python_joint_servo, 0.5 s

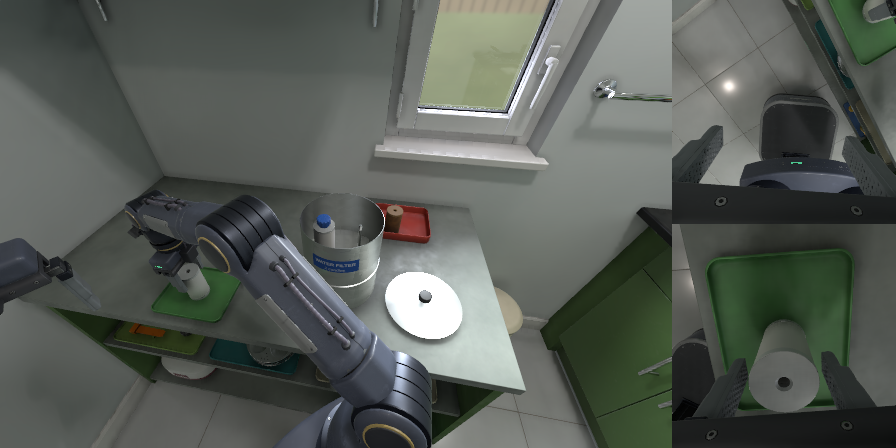R joints -27 59 -22 54 -1 74 -24, 611 -63 80, 0 0 -100, 62 -78 0, 68. L joints -27 18 2 75 -18 97 28, 429 122 312, 0 0 -100, 0 -100 0, 110. Torso joints 411. Base. Head -43 42. Camera 35 -56 652, 55 -50 -67, -68 -74 0
right.servo_j([-0.467, 1.030, -0.383, 0.944, -0.011, 1.293, -0.418])
right.gripper.move(0.068)
left.servo_j([-0.471, 0.313, 0.028, 1.312, -0.317, 1.685, 0.489])
left.gripper.move(0.110)
torso.move(0.411)
base.move(0.000, 0.000, 0.000)
head.move(-0.744, 0.732)

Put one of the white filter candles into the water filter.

right.servo_j([-0.472, 1.028, -0.386, 0.949, -0.015, 1.288, -0.415])
right.gripper.move(0.042)
base.move(0.000, 0.000, 0.001)
